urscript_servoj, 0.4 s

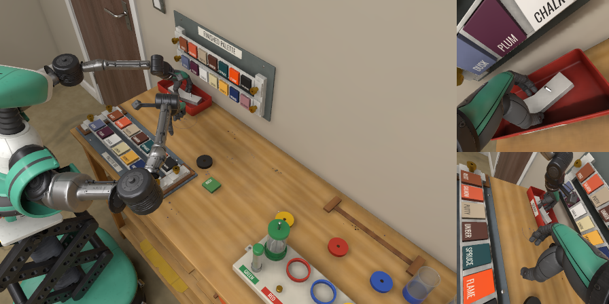R joints 129 59 -105 107 107 -56 -4, 541 -147 116, 0 0 -100, 64 77 0, 58, tips 15 10 125, 24 83 125, 7 83 125, -9 40 66, -22 39 59. L joints 107 12 -97 51 66 -65 57, 748 71 27, 0 0 -100, -98 -18 0, 44, tips 15 -17 125, 24 -76 125, 7 -76 125, -10 -43 56, -22 -42 51. Torso joints 160. Base. Camera 28 -1029 1042, 45 51 -73, 74 -67 -1
servoj([2.2483, 1.0214, -1.8280, 1.8604, 1.8636, -0.9769, -0.0670]) # right
rq_move(101) # right
set_thumb([0.015, 0.010, 0.125]) # right
set_index([0.024, 0.083, 0.125]) # right
set_middle([0.007, 0.083, 0.125]) # right
set_ring([-0.009, 0.040, 0.066]) # right
set_little([-0.022, 0.039, 0.059]) # right
servoj([1.8722, 0.2025, -1.6903, 0.8939, 1.1512, -1.1311, 0.9972]) # left
rq_move(138) # left
set_thumb([0.015, -0.017, 0.125]) # left
set_index([0.024, -0.076, 0.125]) # left
set_middle([0.007, -0.076, 0.125]) # left
set_ring([-0.010, -0.043, 0.056]) # left
set_little([-0.022, -0.042, 0.051]) # left
set_torso([0.160])
set_base([0.000, 0.000, 0.0000])

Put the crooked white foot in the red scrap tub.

servoj([2.3202, 1.0002, -1.8125, 1.8194, 1.9283, -1.0433, -0.0773]) # right
rq_move(97) # right
set_middle([0.007, 0.084, 0.125]) # right
set_ring([-0.010, 0.040, 0.066]) # right
servoj([1.9657, 0.3126, -1.8067, 1.1942, 0.9309, -1.0859, 1.2994]) # left
rq_move(131) # left
set_thumb([0.015, -0.016, 0.125]) # left
set_ring([-0.010, -0.041, 0.061]) # left
set_little([-0.022, -0.041, 0.055]) # left
set_torso([0.159])
set_base([0.000, 0.000, 0.0003])
